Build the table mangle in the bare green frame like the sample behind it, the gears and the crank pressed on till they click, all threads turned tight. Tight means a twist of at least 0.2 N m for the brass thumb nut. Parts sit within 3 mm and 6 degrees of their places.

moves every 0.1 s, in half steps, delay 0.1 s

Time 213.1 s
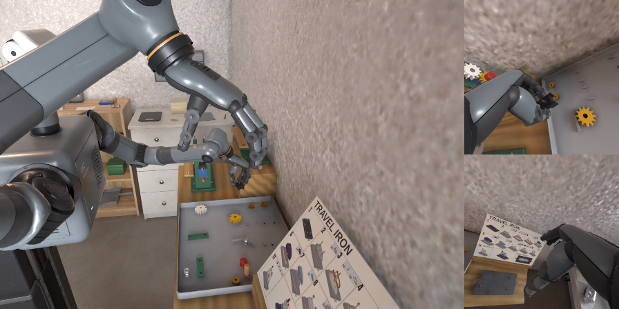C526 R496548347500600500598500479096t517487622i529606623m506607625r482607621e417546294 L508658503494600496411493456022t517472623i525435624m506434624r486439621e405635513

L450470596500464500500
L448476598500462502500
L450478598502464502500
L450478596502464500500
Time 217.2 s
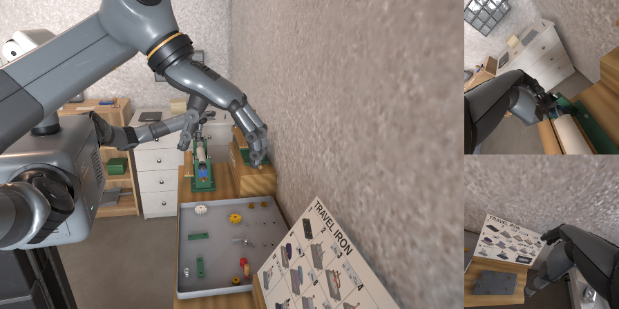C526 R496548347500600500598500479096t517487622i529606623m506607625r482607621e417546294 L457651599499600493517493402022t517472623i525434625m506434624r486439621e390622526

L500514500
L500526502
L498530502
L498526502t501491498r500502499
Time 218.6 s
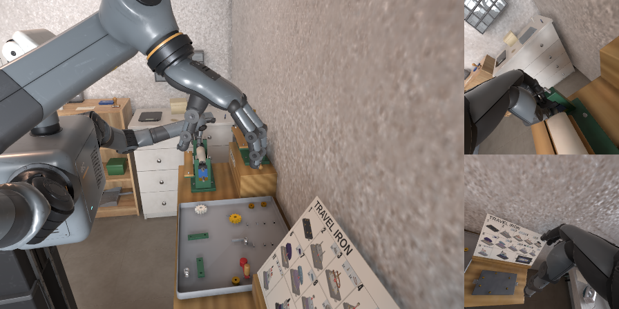C526 R496548347500600500598500479096t517487622i529606623m506607625r482607621e417546294 L457659599499600493516493402022t517473623i525435625m506434624r486440621e389625525

Lt500502500i500498500m500498500r500498499
L500500500t500502500i500497500m500497500r500497500
Lt500502500i500497500m500497500r500497500
Lt500503500m500497500r500497500
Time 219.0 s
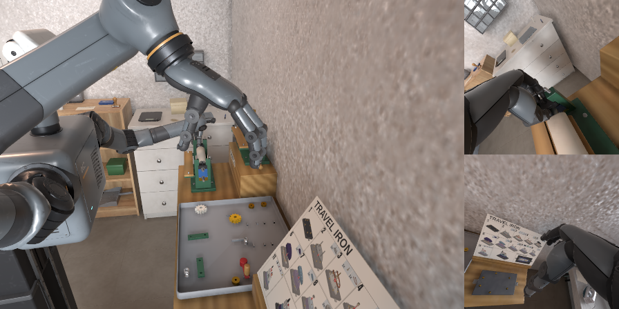C526 R496548347500600500598500479096t517487622i529606623m506607625r482607621e417546294 L457659599499600493517493402026t517475623i525433625m506432624r486438620e389625525

hold
Lt500503500
Lt500503500
Lt500503500
hold
Lt500504500
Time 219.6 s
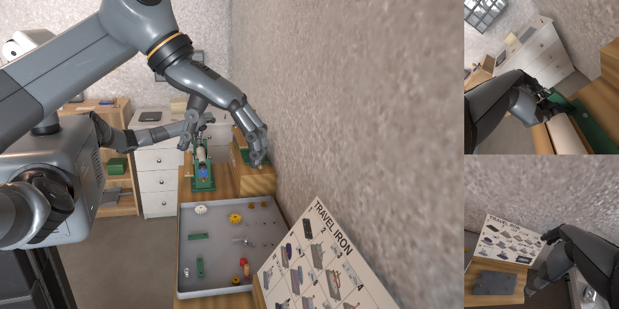C526 R496548347500600500598500479096t517487622i529606623m506607625r482607621e417546294 L457660600499600493517493402031t517477623i526431625m506429624r486435620e389625525

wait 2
L500496498
L500484498
L500466498e498486508
L502438498e499478512
L500422498t500499501i500498500r499494500e503474514
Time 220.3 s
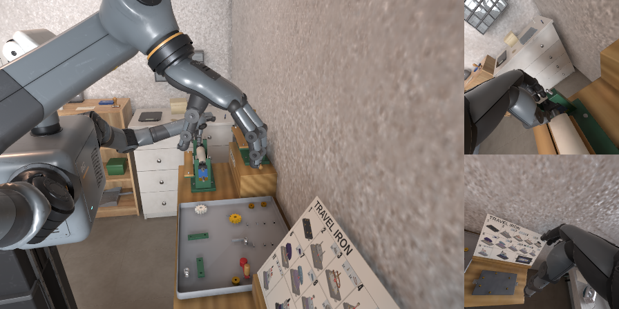C526 R496548347500600500598500479096t517487622i529606623m506607625r482607621e417546294 L457656600499600493517493402033t517479623i526431625m506429624r486435620e389623525

L500432498t500498501
L500456498i500499500
L500478500
L500494500502500500500
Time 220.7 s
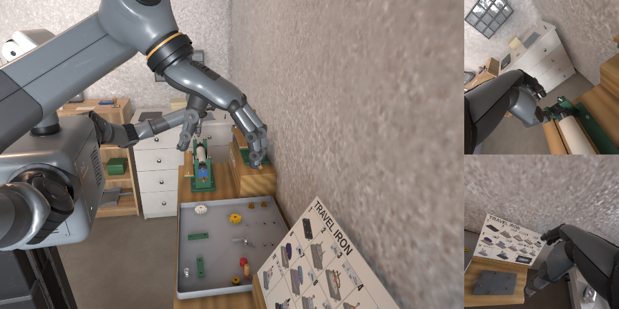C526 R496548347500600500598500479096t517487622i529606623m506607625r482607621e417546294 L457643599499600493516493402033t517478624i526429625m506429624r485429621e390619528

L500500500
hold
hold
Lt499504500i500495501m500504498r500501500
Lt499514501i501484502m500516487r501511495
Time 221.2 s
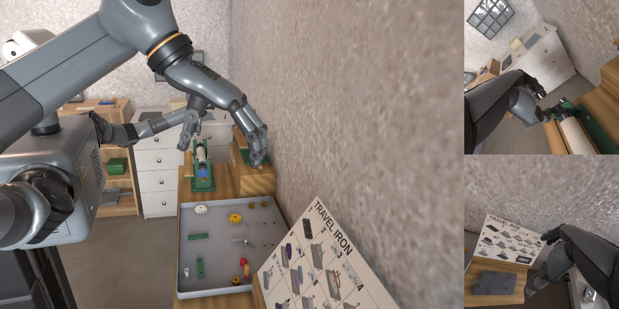C526 R496548347500600500598500479096t517487622i529606623m506607625r482607621e417546294 L457642599499600494517494402032t517478624i526429625m506429624r485429621e390619528

Lt500526500i503473500m500526469r502528476
Lt501530498i503472498m500522459r502530456
Lt501523497i502481497m500511469r501519458
Lm500503483r500504471
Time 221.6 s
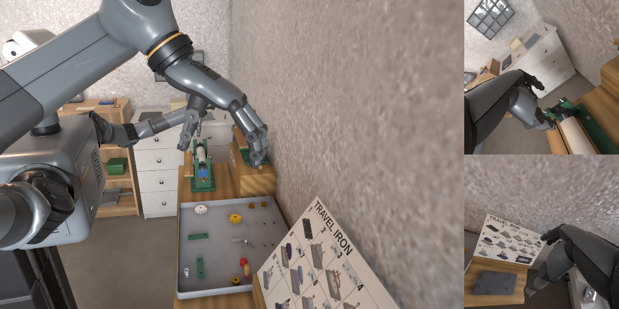C526 R496548347500600500598500479096t517487622i529606623m506607625r482607621e417546294 L457642599499600494517494402056t517501624i528403626m506455595r487456597e390619528

Lm500501494r500500489
Lm500500495r500500495
L500500498t500498501i500502501m500499497r500499497
L505498486500506500500t499492502i499508501m500499498r500499498
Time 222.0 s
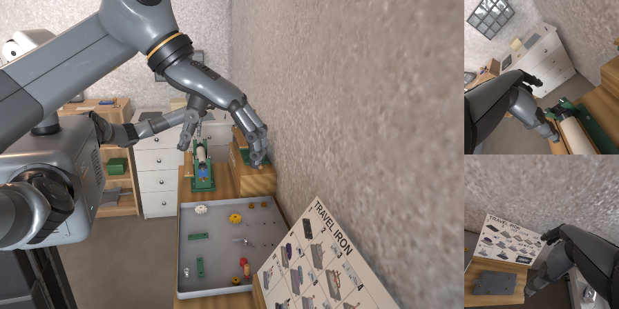C526 R496548347500600500598500479096t517487622i529606623m506607625r482607621e417546294 L457642599499600494517494402071t517513622i529395624m506457577r487461569e390619528

L511498470500512500500t500489502i499511501
L523496443500522500500t500489501i499512500
L532494419500530500500t500488500i499511500
L536492406500536500500t500490500i499512500
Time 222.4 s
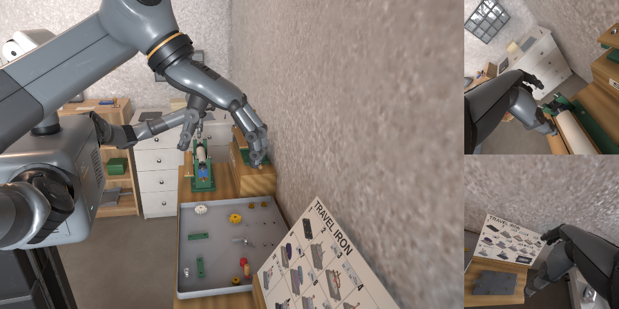C526 R496548347500600500598500479096t517487622i529606623m506607625r482607621e417546294 L460641593498600494507494400055t517503624i528406625m506456575r487460567e388621527

L539492400500538500500t500489500i499512500e478516491
L541492398500540500500t500488500i499512500
L541494396500540500500t500490500i499512500
L541494398500538498500t500491500i499512500
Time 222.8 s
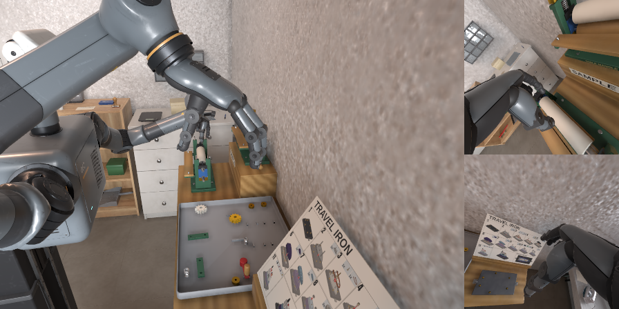C526 R496548347500600500598500479096t517487622i529606623m506607625r482607621e417546294 L468640572497600496480495402035t517489624i526421625m506456575r487460567e384625525

L541496398500538498500t500493500i500505500
L541506398498540500500t500492500i500504500
L539516400498540500500t500501499i500503499e502510492
L538526402498538498500t500497499i499508498m500500498r500500499e502510492
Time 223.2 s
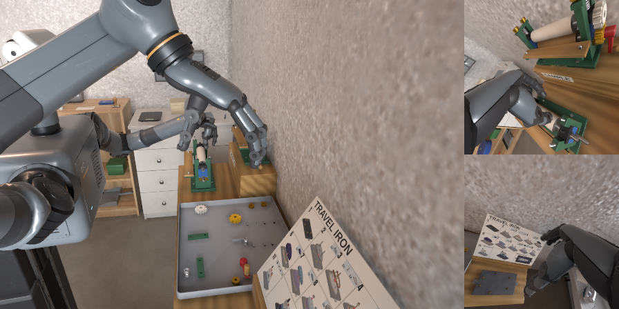C526 R496548347500600500598500479096t517487622i529606623m506607625r482607621e417546294 L477639550497600497453496412020t517480624i526431625m506456575r487460567e384629522

L538532404500536498500t500497500i500501500m500500499r500500499
L538534404500538498500t500496500i500501500
L538532404498538498500t500493499i500504499m500500499r500500498
L538534402498536498500t499500500i500498500m500500501r500500501
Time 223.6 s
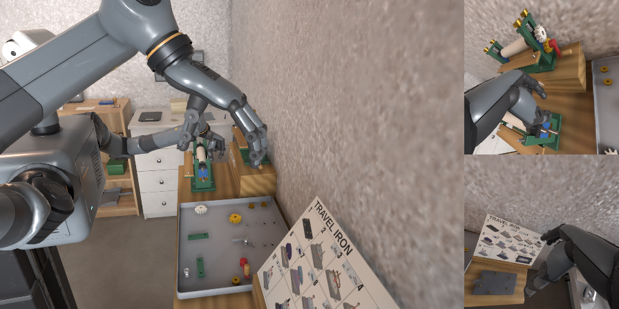C526 R496548347500600500598500479096t517487622i529606623m506607625r482607621e417546294 L485646529497600499430497429015t517476623i525435624m506456574r487460566e385631520

L536534402498536498500t500497500i500502500m500500501r500500501
L536532404500538498500t500501501i501495502
L538534404498538498500i500497501
L538534404498538498500
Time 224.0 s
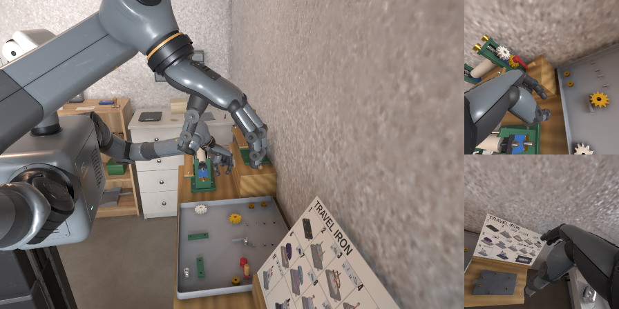C526 R496548347500600500598500479096t517487622i529606623m506607625r482607621e417546294 L493653508498600500413498451011t517474623i525436625m506456575r487460566e390634517

L538534404498536498500e535506488
L538532404500536498500
L536534404500538498500
L536534404498538498500
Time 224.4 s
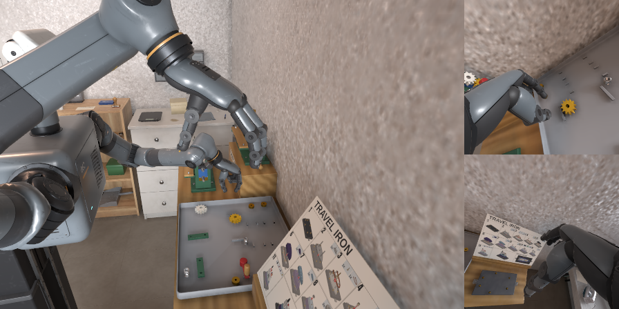C526 R496548347500600500598500479096t517487622i529606623m506607625r482607621e417546294 L502660487498600500403498477014t517475624i525433625m506456575r487460566e398636514

L538532404498536498500
L538532404498536498500
L536534406500536498500
L534538415500532498500
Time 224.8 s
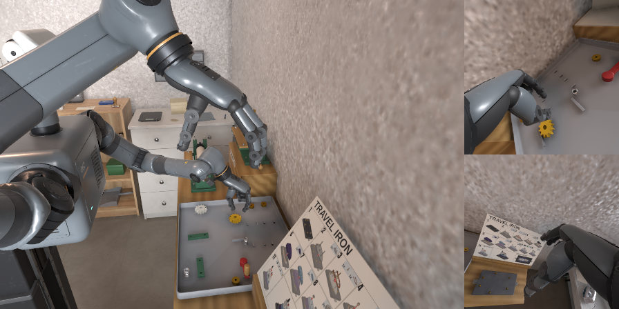C526 R496548347500600500598500479096t517487622i529606623m506607625r482607621e417546294 L510667466499600500400499504014t517475624i525433625m506456575r487460566e408638508

L527540429498528498500
L516538459498518500500
L507532484
L502518498
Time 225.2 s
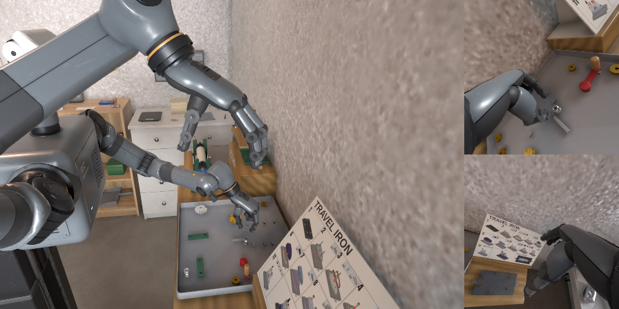C526 R496548347500600500598500479096t517487622i529606623m506607625r482607621e417546294 L516676450499600500403499525014t517475624i525433625m506456575r487460566e415639502

L498508502
hold
hold
hold
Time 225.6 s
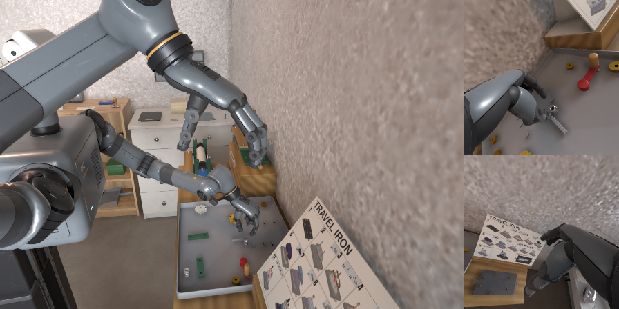C526 R496548347500600500598500479096t517487622i529606623m506607625r482607621e417546294 L516678450500600500403500525014t517475624i525433625m506456575r487460566e415640501

L500510500
L500522502
L498534502
L498538502
L498532500
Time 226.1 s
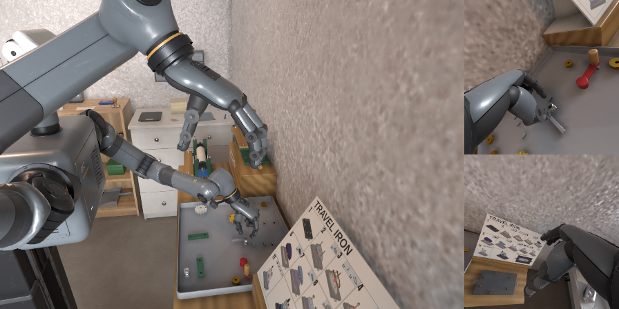C526 R496548347500600500598500479096t517487622i529606623m506607625r482607621e417546294 L516682450499600500403499525014t517475624i525433625m506456575r487460566e414641501

L500522500500500498500
L500514500
hold
hold
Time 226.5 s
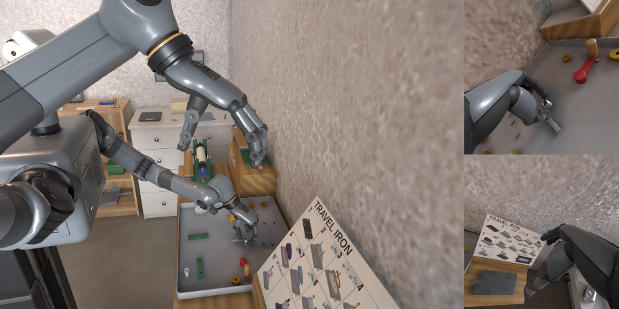C526 R496548347500600500598500479096t517487622i529606623m506607625r482607621e417546294 L516688450500600500403500525014t517475624i525433625m506456575r487460566e413642500

Lt500496500i500503500
Lt500494500i500506500
Lt500494500
Lt500495500i500506500
Lt500495500i500506500
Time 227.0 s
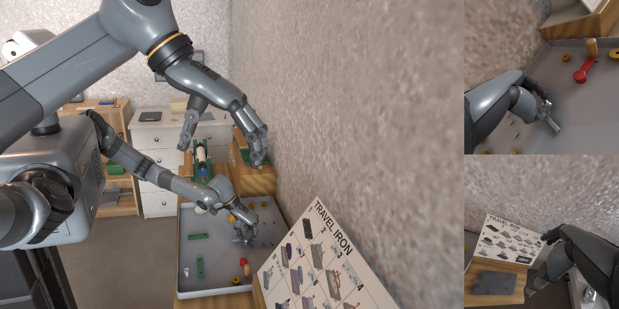C526 R496548347500600500598500479096t517487622i529606623m506607625r482607621e417546294 L516688450500600500403500525007t517470624i525437625m506456575r487460566e413642500

Lt500497499i500504499
Lt501493497i500507497m500500497r500500497
L500500500
Lt501490498i499508498m500500497r500500497
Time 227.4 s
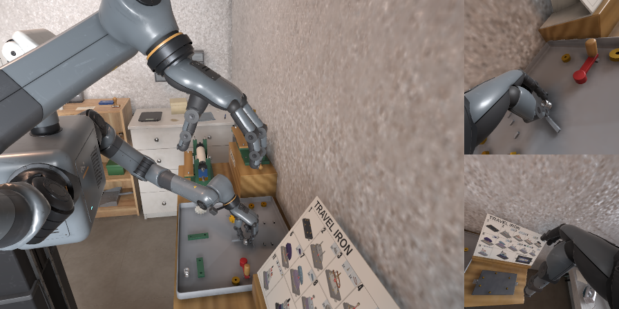C526 R496548347500600500598500479096t517487622i529606623m506607625r482607621e417546294 L516688450500600500403500525005t516469624i525439625m506456574r487460566e413642500

Lm500500497r500500497
Lt502492499m500500497r500500497
hold
Li499509497m500500497r500500497
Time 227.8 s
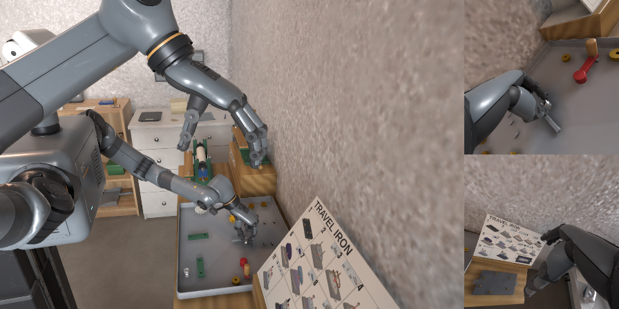C526 R496548347500600500598500479096t517487622i529606623m506607625r482607621e417546294 L516688450500600500403500525003t515467624i525439626m506456570r487460562e413642500

L500498500
L500486500
L498470504500502500500t503492498m500499498r500499499
L491454518500506500500
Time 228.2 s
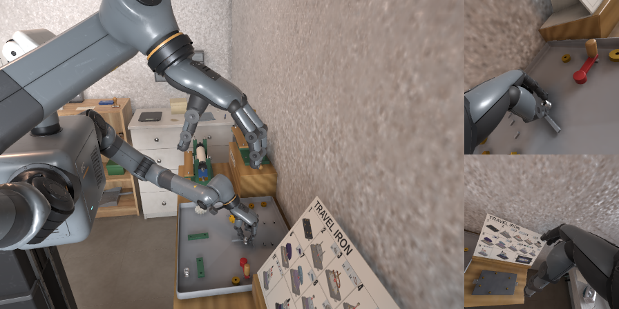C526 R496548347500600500598500479096t517487622i529606623m506607625r482607621e417546294 L516687450500600500403500525003t515467624i525440625m506456567r487460559e413642500

L480446537500514500500
L467448565500522500500
L458456584500530502500
L454458594500534502500
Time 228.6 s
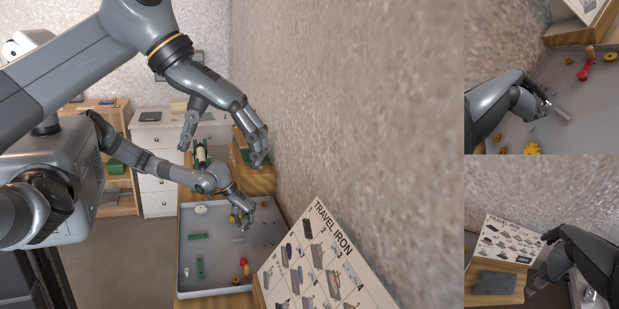C526 R496548347500600500598500479096t517487622i529606623m506607625r482607621e417546294 L512676458501600500406500534004t516468624i525440625m506455566r487459558e409637508

L454458594500534500500
L452458594500534500500
L454458592500534502500
L454458592500534502500
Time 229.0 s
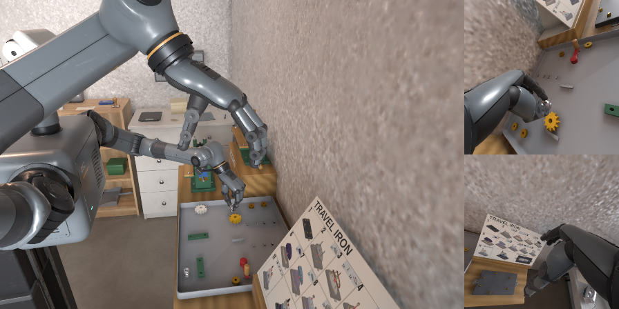C526 R496548347500600500598500479096t517487622i529606623m506607625r482607621e417546294 L502667478501600500417500556004t516468624i525440625m506455566r487459558e398625523

L454458594498534502500
L454458596498534500500t504492498m500500499r500499500
L454458594500534500500
L454458594500534502500
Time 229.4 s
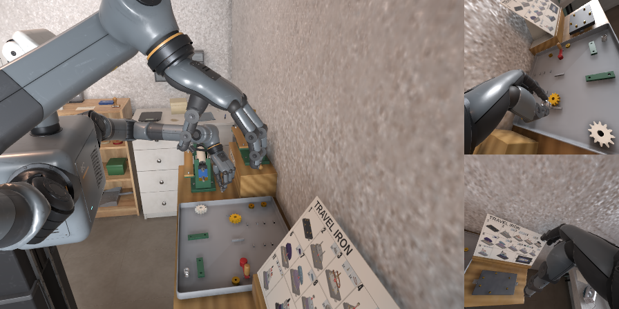C526 R496548347500600500598500479096t517487622i529606623m506607625r482607621e417546294 L492658498501600500434501575004t516468624i525440625m506455566r487459558e390612531

L454458594500534502500
L454458594500534502500
L452460596500534502500
L452460596500534502500
